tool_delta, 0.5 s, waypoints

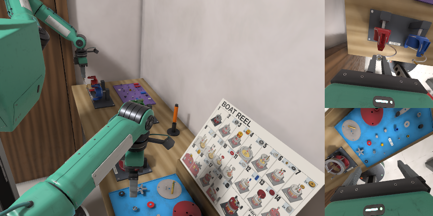R -42 538 506, 0 100 0, 6 0 -100, 110. L -442 606 1371, 1 100 -3, 41 -3 -91, 16. Base. Camera 1536, 4 50 86, 100 -8 0

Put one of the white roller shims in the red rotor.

R499500500500500500500 L500500502503500500484 B500500500
